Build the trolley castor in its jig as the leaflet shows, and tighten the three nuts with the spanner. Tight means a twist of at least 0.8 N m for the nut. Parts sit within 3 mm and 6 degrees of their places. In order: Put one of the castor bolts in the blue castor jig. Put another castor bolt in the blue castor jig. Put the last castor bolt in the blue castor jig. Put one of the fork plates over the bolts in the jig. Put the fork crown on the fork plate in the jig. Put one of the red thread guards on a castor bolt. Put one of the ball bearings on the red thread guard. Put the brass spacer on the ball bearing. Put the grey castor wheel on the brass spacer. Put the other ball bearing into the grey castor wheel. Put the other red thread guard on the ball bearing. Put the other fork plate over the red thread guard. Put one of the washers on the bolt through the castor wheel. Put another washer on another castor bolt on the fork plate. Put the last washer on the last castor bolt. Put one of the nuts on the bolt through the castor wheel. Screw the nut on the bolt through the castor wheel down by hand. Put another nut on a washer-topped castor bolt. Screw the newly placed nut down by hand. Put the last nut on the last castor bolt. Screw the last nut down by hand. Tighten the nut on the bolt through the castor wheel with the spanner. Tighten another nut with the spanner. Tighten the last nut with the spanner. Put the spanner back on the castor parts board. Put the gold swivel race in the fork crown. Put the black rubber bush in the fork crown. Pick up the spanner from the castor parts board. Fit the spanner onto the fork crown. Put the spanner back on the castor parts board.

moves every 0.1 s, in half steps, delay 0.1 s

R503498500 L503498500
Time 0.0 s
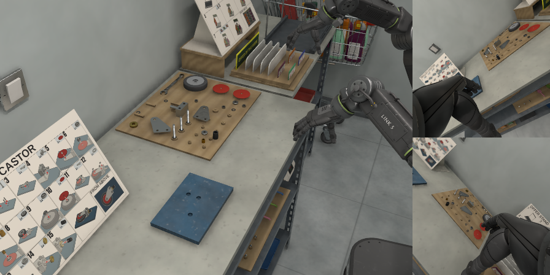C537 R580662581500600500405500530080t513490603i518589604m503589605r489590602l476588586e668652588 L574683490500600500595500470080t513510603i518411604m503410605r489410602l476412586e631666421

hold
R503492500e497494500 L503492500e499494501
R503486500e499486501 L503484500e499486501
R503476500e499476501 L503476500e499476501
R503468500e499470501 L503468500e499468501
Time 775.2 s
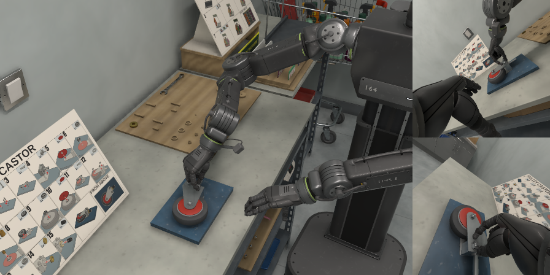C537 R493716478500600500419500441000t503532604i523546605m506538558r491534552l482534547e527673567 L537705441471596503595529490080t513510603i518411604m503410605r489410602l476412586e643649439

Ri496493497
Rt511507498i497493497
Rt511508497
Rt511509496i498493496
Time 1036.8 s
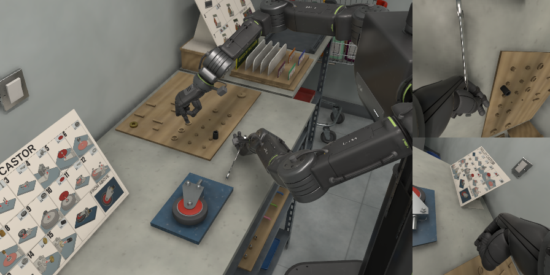C537 R485692523500600500403500477000t518537567i515539604m505536562r491533556l481532550e555633586 L524720540467500594500400500000t514444596i519461603m504468601r492464547l482465543e555667433

Lt501503502i499503499m500500499
R503498495 Lt502501501i499504498m500501499
Lt501507504i499500500m500497502
Lt501510505i499499500m500496503
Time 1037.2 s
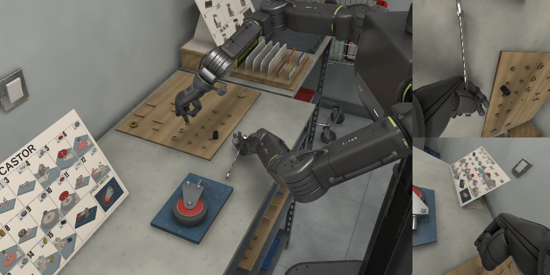C537 R485692523500600500403500477000t518537567i515539604m505536562r491533556l481532550e555633586 L524720540467500594500400500000t513444595i519462603m504469600r492464547l482465543e555667433

hold
Lt501509505
hold
L503498500496502498500t501514507i501495502m500493503
L499496501486502496500t499534511i504478505m502473508r500502502l501501503
L497494503478502493500t498552511i503460504m501453507r500501504l501502506
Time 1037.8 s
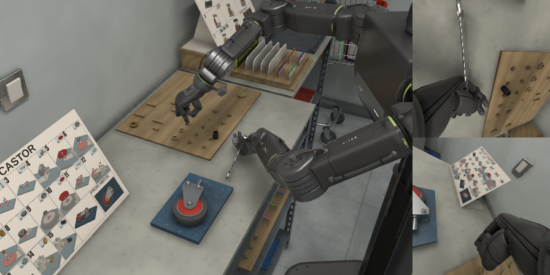C537 R485692523500600500403500477000t518537567i515539604m505536562r491533556l481532550e555633585 L524720540467502594499400501000t513445596i519460603m504467601r492464547l482465543e555666433

L496494504474502491500t498557510i503456502m501449506r500501505e471442536
L496496501472502490500t498549504i498460495m501455500l500501502e478452535
L499496501472502490500t501526496i497478493l500500502e485464532
L499496501472504493500i498492497r500500502e491472532
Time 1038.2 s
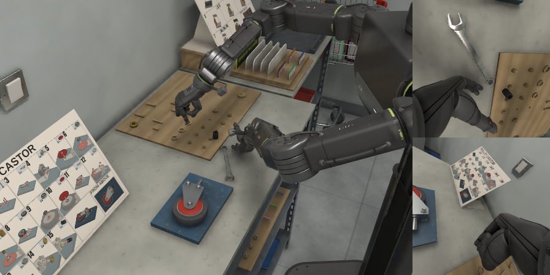C537 R485692523500600500403500477000t518537567i515539604m505536562r491533556l481532550e555633585 L523720540469518593494402517073t512499606i521413605m505415606r492466552l482467548e550657438

L500496503472504493500i500499500m500498500e497482532
L498496504472504493500r500500502l500500501e502492533
L498498504474502491500i500501500e506500534
L498498504474502491500e511506536
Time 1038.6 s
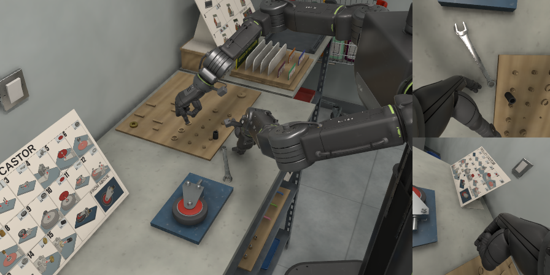C537 R485692523500600500403500477000t518537567i515539604m505536562r491533556l481532550e555633585 L523720541472535590490406533080t512510603i520410604m505410605r492466554l482467550e549654443

L498500504474502491500r500501501e513508539
L498500504472502493500
L500502506472504493500e500458561
L498500504478502493500e495434563
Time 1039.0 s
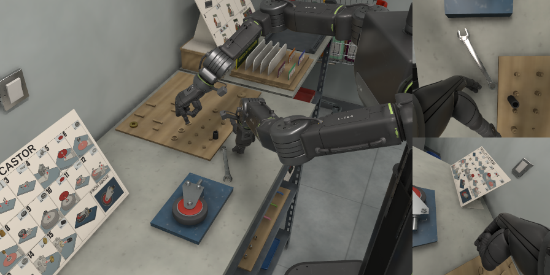C537 R485692523500600500403500477000t518537567i515539604m505536562r491533556l481532550e555633585 L522721542476551583485414548080t512510603i520411604m505411605r492467556l482467550e550654450

L496498501
L497496497494498500500
hold
hold
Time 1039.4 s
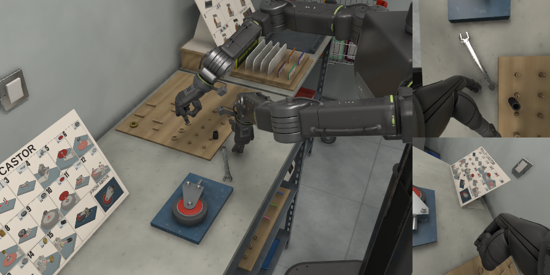C537 R485692523500600500403500477000t518537567i515539604m505536562r491533556l481532550e555633585 L521721542477557579484418555080t512510603i520411604m505411605r492467556l482467550e550646457

hold
hold
hold
L507494493503496503500t500495501i500510501m500505500
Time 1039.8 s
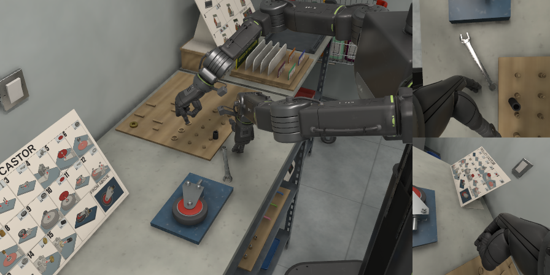C537 R485692523500600500403500477000t518537567i515539604m505536562r491533556l481532550e555633585 L521721542477557579484418555080t512510603i520411604m505411605r492467556l482467550e549646457

L513488488507492505500t500489501i500516501m500511500
L521484481512486508500t500488501i500515501m500511500e487502461
R503500497 L525482478516484510500t500488500i500513500m500511500e488514450
R509504498 L534482475518480511500t500489500i500513500m500512500e492528443
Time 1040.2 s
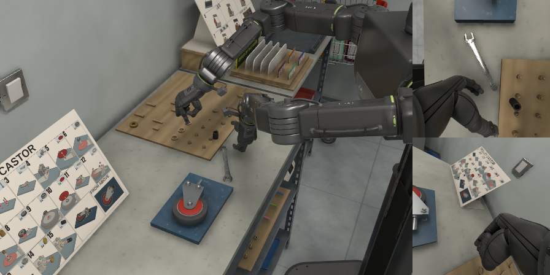C537 R485692523500600500403500477000t518537567i515539604m505536562r491533556l481532550e555633585 L523719540471553580484415550061t513499605i520427605m505422605r492467556l482467550e548645454

R514508498500502500500 L538482474519478513500t500488500i500512500m500512500e500538439
R520514498500504500500 L546480473523476514500t500488500i500505500m500512500e508552440
R527518497500506500500 L549480470525474516500t500493500e516564440
R531522496500506500500 L554482468525474516500t501492499i500506499m500504499r500500499l500500499e526574442
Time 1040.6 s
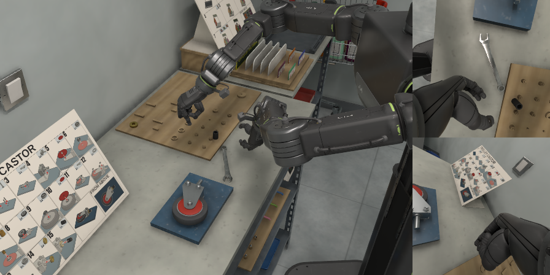C537 R487694523500600500402500478000t518537567i515539604m505536562r491533556l481532550e555634586 L530716536456541580485409538034t513485605i520439605m505437606r492467556l482467550e547651443

R536526498500508500500 L557486468525472516500t500500499i500502500m500502500r500499500l501500500e534574451
R538528498500508500500 L561490470525472516500t500499500m500502500l501500500
R543532497500508500500 L564492470526472517500t501487497i500505499m500508498r500500499l500500499
R544538496500508500500 L566496471523474517500t500499500i500499500m500502500r500501500l499500500
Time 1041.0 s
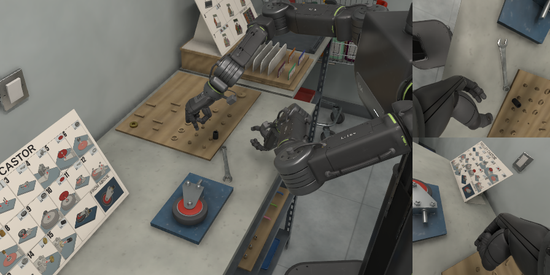C537 R493699522500600500401500483000t518537567i515539604m505536562r491533556l481532550e557636587 L539713531440524576488403522027t513481604i520442605m505440605r492466555l483467550e552663434

R544542496500508500500 L567500473522474516500t500496500i500502500m500503500r499500500
R544544496500508500500 L564504473520476514500t499505502i500497501m500497501r500500501l500500501
R544546496500508500500 L561506475519480513500e556562485
R546546494500508500500 L552504481516482510500e563562484
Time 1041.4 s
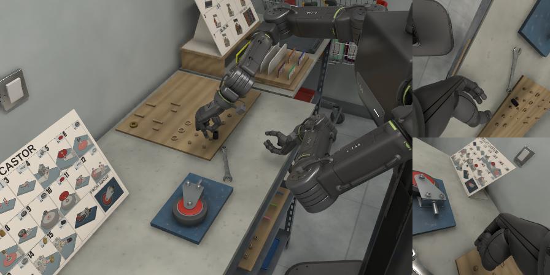C537 R500707522500600500401500488000t518537567i515539604m505536562r491533556l481532550e560641588 L549712526428509568495400508022t513478604i520443605m505443605r492466555l482467550e560673431

R546546494500508500500 L544504483512486508500e563558484
R543546494501508499500 L528502489508490506500e545538490
R541546495501508499500 L515502492
R539542495500508500500e504520496
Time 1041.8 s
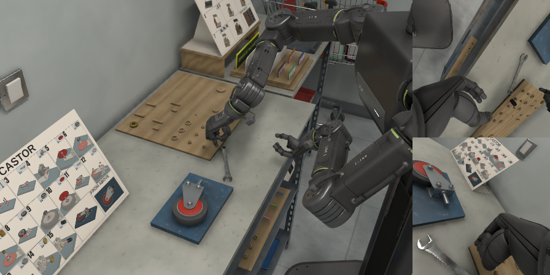C537 R508715522500600500400500493000t518537567i515539604m505536562r491533556l481532550e562646588 L556713523422501563499400500025t512479605i520442606m505441605r492466556l482467550e570683429

R534538496500506500500
R530532498500504500500
R524524497500504500500
R517516498
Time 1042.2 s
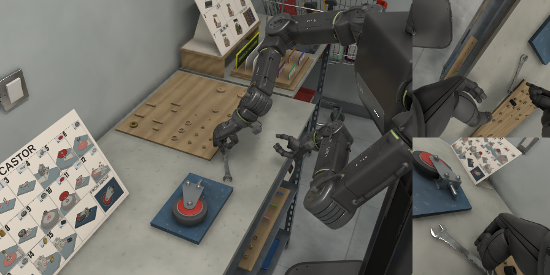C537 R513722521500600500400500496000t518537567i515539604m505536562r491533556l481532550e563649588 L556713523422500562500400500025t512479605i520442606m505441605r492466556l482467550e571684428

L501498499
hold
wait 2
Ri500501500
Rt500500507i499508502
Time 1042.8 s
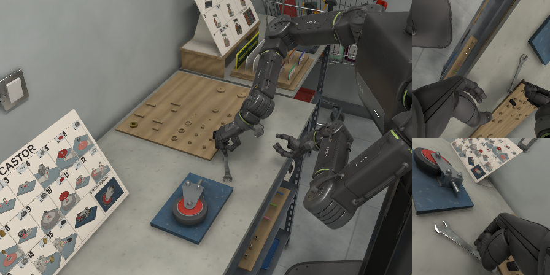C537 R515724521500600500400500497000t518537567i515539604m505536562r491533556l481532550e563651588 L556713523422500562500400500025t512479605i520442606m505441605r492466556l482467550e571684428

Rt499493524i498524504
Rt496473536i497540502
Rt496458528i499538499l501500500
Rt497460511i500528495
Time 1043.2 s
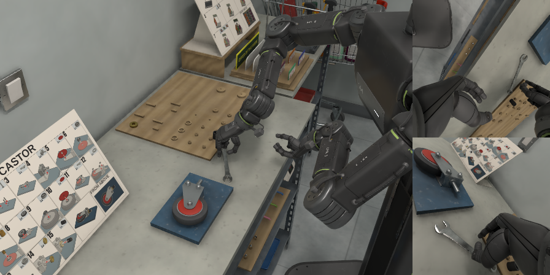C537 R515723521500600500400500497018t515522599i512569608m505536562r491533556l481532550e563651588 L556713523422500562500400500025t512479605i520442606m505441605r492466556l482467550e571684428

Rt499477500
Rt499490498
hold
Rt500501500i501500500
R503500497t500507501i500495499
R504504496t500510498i500489491
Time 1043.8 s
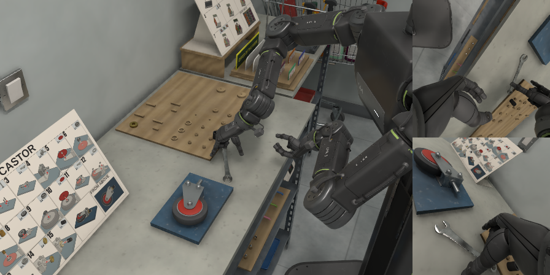C537 R515723521500600500400500497058t513490603i513584605m505536562r492533556l482532550e563651588 L556713523422500562500400500025t512479605i520442606m505441605r492466556l482467550e571684428

R503508495500498500500t500512493i500490489
R500510494t500513487i500491488
R500512494t500510489i500491493
R502514493500498500500t501510493i501490497
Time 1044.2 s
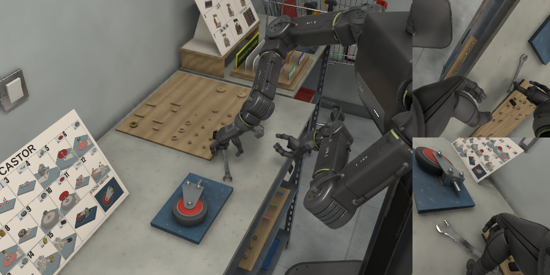C537 R515725521500600500400500497035t513506597i513571595m505536562r492533556l482532550e563651587 L556713523422500562500400500025t512479605i520442606m505441605r492466556l482467550e571684428

R502516493501496501500t501510497
R500514494t501506499i501495500
R502512496i500496500
R502510496500498500500i500497500
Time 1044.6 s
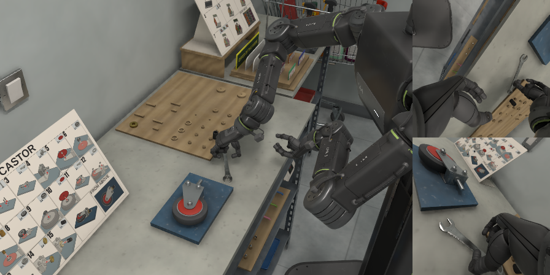C537 R515728520500600500400500495019t514517590i514561592m505536562r492533556l482532550e563653586 L556713523422500562500400500025t512479605i520442606m505441605r492466556l482467550e571684428

R503512497t500501500
R503516497t500503500
R503520497i501496499r500500499l500501499
R501524499i500500499l500501500
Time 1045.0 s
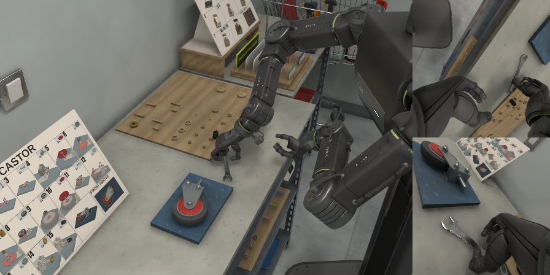C537 R515730520500600500400500494015t514519590i514558592m505536562r492533556l482532550e563654585 L556713523422500562500400500025t512479605i520442606m505441605r492466556l482467550e571684428

R501522499i500501500
R501520499
Rr500500501
R500506497
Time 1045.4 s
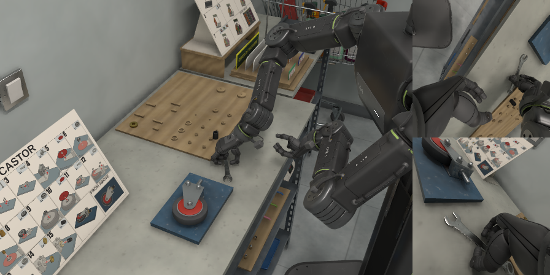C537 R515734520500600500400500494013t514521590i514558591m505536562r492533555l482533550e563656584 L556713523422500562500400500025t512479605i520442606m505441605r492466556l482467550e571684428

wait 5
Ri499501501
hold
hold
Rt500505500i500496501
hold
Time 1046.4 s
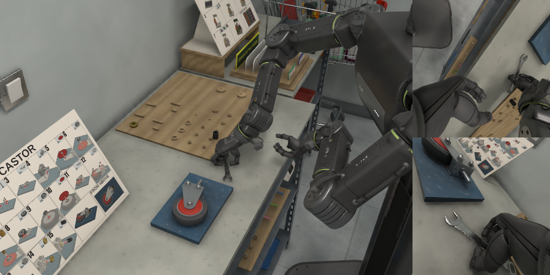C537 R515735520500600500400500494013t514521590i514557591m505536562r492533556l482533550e563657584 L556713523422500562500400500025t512479605i520442606m505441605r492466556l482467550e571684428

Ri500496500
Ri500495500
Rt500502500
Ri500496501
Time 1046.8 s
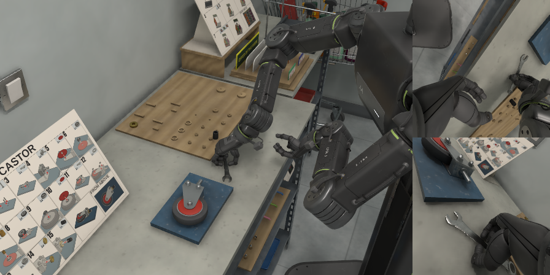C537 R515735520500600500400500494006t514526590i515552591m505536562r492533556l482533550e563657584 L556713523422500562500400500025t512479605i520442606m505441605r492466556l482467550e571684428

Rt500503500i500496501
Rt500499500i500499500
R503502500t501502498i501497498m500500499r500500498l500500499
Rt501505497i501495497m500500497l501500498
Rt501506497r500500497
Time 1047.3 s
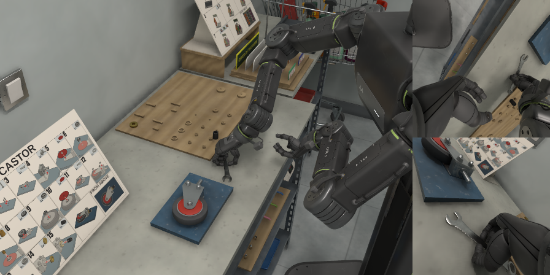C537 R514735520500600500400500494004t514526590i515549591m505536562r492533555l482533550e563657584 L556713523422500562500400500025t512479605i520442606m505441605r492466556l482467550e571684428

Rt501507498i501494498m500500497l501500498
Ri501494498m500500497r500500498l500500498
Rt500505499i500495499r500500498l500500498
Rt500502499i500497499m500500497r500500498l500500498
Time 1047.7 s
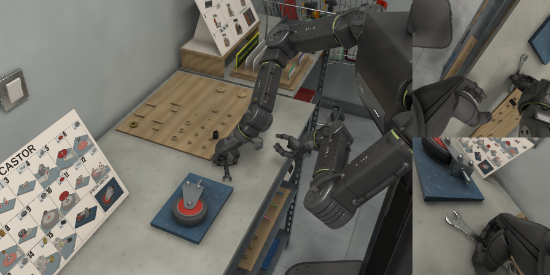C537 R515735520500600500400500494002t515528590i516549591m505536557r492533552l482533547e563657584 L556713523422500562500400500025t512479605i520442606m505441605r492466556l482467550e571684428

Rm500501498r500501498
R501500499
R501496499
R504490499m500500501r500501500
R504486499
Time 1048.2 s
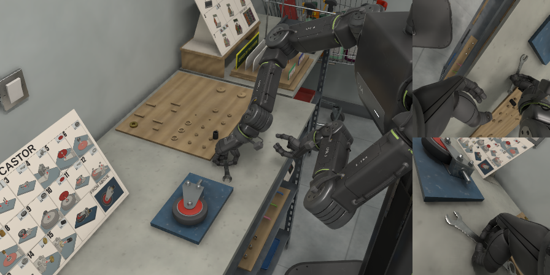C537 R515735520500600500400500494003t515527589i515549591m505537555r492534550l482533545e563657584 L556713523422500562500400500025t512479605i520442606m505441605r492466556l482467550e571684428

R501482499t501504499i501496498
R501480499m500500501
R500480497t500504499e494486502
R502480496i501495498
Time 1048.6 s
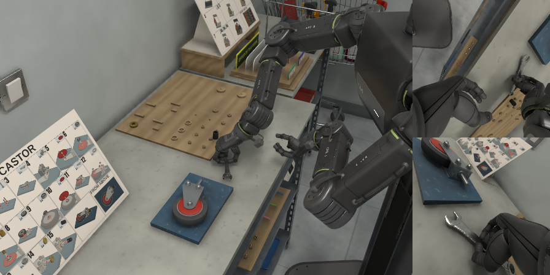C537 R515732520500600500400500494003t515527590i516549591m505537556r492535550l482533545e563656585 L556713523422500562500400500025t512479605i520442606m505441605r492466556l482467550e571684429

R503484497
R501490499t501506498m500500499l500501500
hold
Rt501508496i500495498m500500498r500501499l500501499
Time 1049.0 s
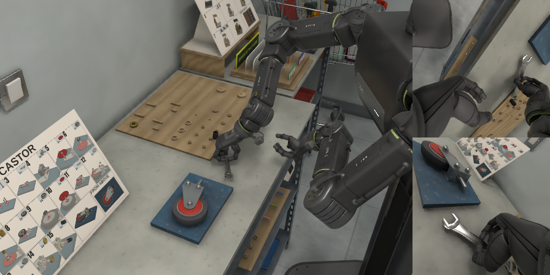C537 R515730520500600500400500494002t514527591i516547591m505537556r492535550l482534545e563654585 L556713523422500562500400500025t512479605i520442606m505441605r492466556l482467550e571684428

hold
Rt501509495i501494497m500501498r500500498l500501498
R502494496499502499500 L498500494i500501500m500501500
R500488494499504496500r499501498 L491500490500496500500e506504489
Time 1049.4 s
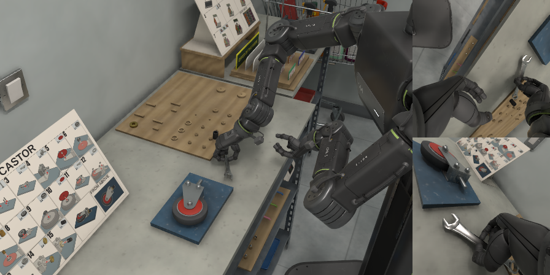C537 R515730520500600500400500494002t514527591i516547590m505538554r492535549l482535544e563654585 L556713523422500562500400500025t512479605i520442606m505441605r492466556l482467550e571684428

R498480494498508491500 L483502483500494500500t500499500e517512483
R496476493497512487500 L477504480500492500500e527518479
R495474491495516486500 L469504477500488500500e530520479
R494472490495518483500 L463506476501486501500e532520482
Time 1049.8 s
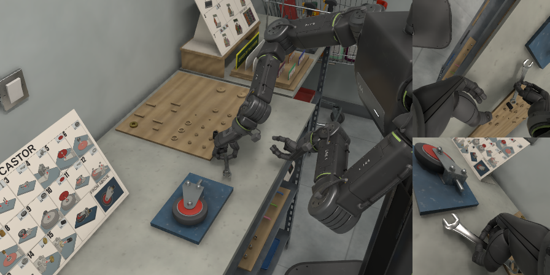C537 R514727519506600498400506500002t514527591i516547590m505538553r491536547l481535543e562653585 L552713521420501560499400500024t513479605i520443606m505442605r492466556l482467550e574685426

R491472487495520483500 L457506479501486501500e532518488
R491472484496520480500 L453508480500486500500e525514492
R490474482496522480500 L447506483500484500500
R490476482496522480500 L444506485500484500500
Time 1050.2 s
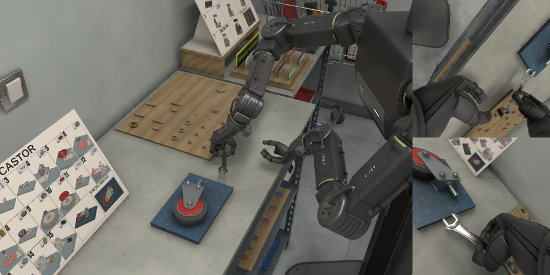C537 R513722516516598494402517511002t514527591i516547590m505538553r491536547l481535543e558651583 L544715517415501552499400500024t513479605i520443606m505442605r492466556l482467550e579688424

R490480480496522480500 L443504489501484501500
R489482478494520481500e475490474 L441504493500484500500
R489486478494518481500t502510495i501495499m500500499e473484473 L442504495500484500500
R487488479495518483500e473482473 L442502498500484500500
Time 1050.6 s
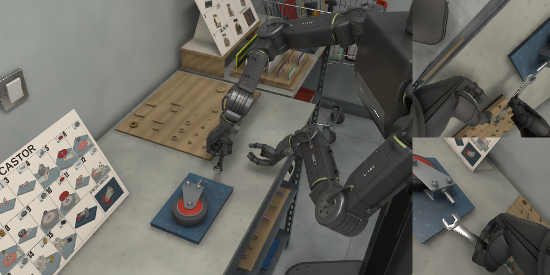C537 R511719513527595488407529523002t514527591i516547590m505538553r491536547l481535543e555650579 L533716515410500544499400500024t513479605i520443606m505442605r492466556l482467550e578688425

R491492481497516484500e476486473 L446502502500486500500
R493494483498514489500e480488478 L450500504500488500500
R498494486498508491500e485490484 L457500506500490500500
Re491492490 L463498506500490500500
